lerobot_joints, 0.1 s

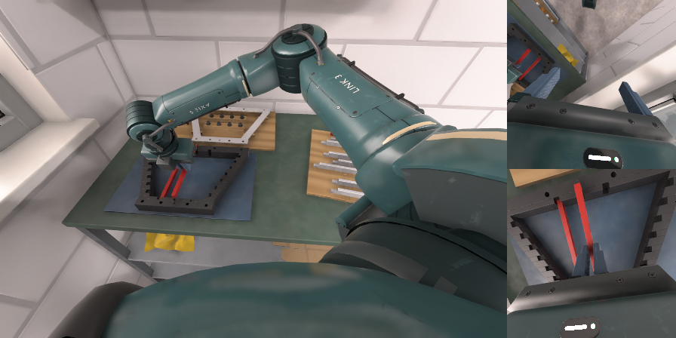R joints 98 20 -111 90 -102 79 112, 527 -106 65, 26 -22 -94, -63 -77 0, 9. L joints 134 48 -108 105 122 -98 55, 398 213 311, 0 0 -100, 0 100 0, 110. Torso joints 393. Base. Head -35 47. Camera 95 -46 470, 56 -39 -73, -57 -82 0
{"right_j1.pos": 98.1, "right_j2.pos": 19.9, "right_j3.pos": -111.4, "right_j4.pos": 90.5, "right_j5.pos": -101.7, "right_j6.pos": 78.6, "right_j7.pos": 112.2, "right_grip.pos": 8, "left_j1.pos": 134.1, "left_j2.pos": 47.7, "left_j3.pos": -108.1, "left_j4.pos": 105.1, "left_j5.pos": 121.8, "left_j6.pos": -97.8, "left_j7.pos": 54.9, "left_grip.pos": 100, "t1.pos": 392.8, "forward.pos": 0.0, "left.pos": 0.0, "turn_left.pos": 0.0, "pan.pos": -35.0, "tilt.pos": 47.0}

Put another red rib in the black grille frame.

{"right_j1.pos": 96.6, "right_j2.pos": 19.7, "right_j3.pos": -112.1, "right_j4.pos": 90.0, "right_j5.pos": -103.0, "right_j6.pos": 77.5, "right_j7.pos": 112.6, "right_grip.pos": 0, "left_j1.pos": 134.1, "left_j2.pos": 47.7, "left_j3.pos": -108.1, "left_j4.pos": 105.1, "left_j5.pos": 121.8, "left_j6.pos": -97.8, "left_j7.pos": 54.9, "left_grip.pos": 100, "t1.pos": 392.8, "forward.pos": 0.0, "left.pos": 0.0, "turn_left.pos": 0.0, "pan.pos": -35.0, "tilt.pos": 47.0}
